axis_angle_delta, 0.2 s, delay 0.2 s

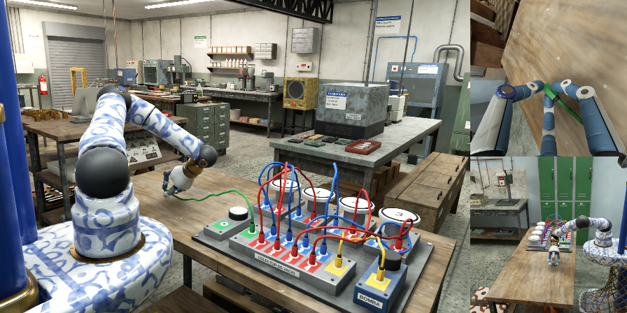R 454 287 906, -5 75 -66, 4 -66 -75, 14, tips 0 -18 145, 12 7 145, -11 7 145. Base. Camera -281 -651 1363, 74 62 -26, 65 -76 3

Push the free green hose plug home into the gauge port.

position: 0.0 0.0 0.1; gripper: 0.0; thumb: 0.0 2.1 -1.1; index: -2.9 -1.5 -2.2; middle: 2.8 -1.5 -2.1
base: 0.0 0.0 0.0
